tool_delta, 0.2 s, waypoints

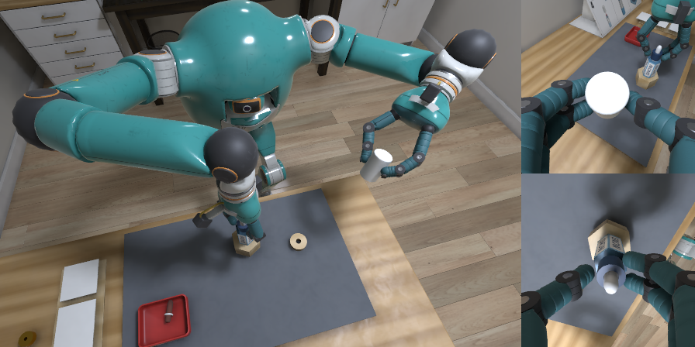R -42 523 218, 0 100 0, -63 0 77, 26, tips 0 -21 145, 12 21 146, -12 22 146. L 202 400 282, -61 51 -60, -70 0 72, 25, tips 0 22 145, 12 -20 146, -12 -20 146. Base. Camera 1496, -1 84 55, 100 1 0

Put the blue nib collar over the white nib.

R499501501500500446502t500499500i500501500m500500500 L500500500500500500485t500476490i500521491m500520492 B500500500
